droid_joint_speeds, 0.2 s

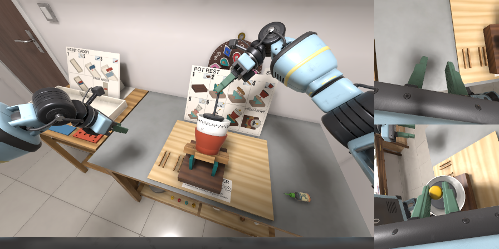R joints 107 23 -63 51 -62 97 -26, 604 -112 1072, -26 70 -66, 77 -26 -58, 21. L joints 85 62 -63 116 -109 66 16, 526 249 955, 43 -32 -85, -59 -81 1, 34. Torso joints 434. Base. Head 0 47. Camera 179 0 1345, 68 0 -73, 0 -100 0

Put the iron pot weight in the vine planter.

[-0.25, 0.21, 0.00, 0.57, -0.03, -0.24, 0.15, 1.00, 0.00, 0.00, 0.00, 0.00, 0.00, 0.00, 0.01, 0.69, 0.000, 0.000, 0.000, 0.00, 0.00, 0.00]
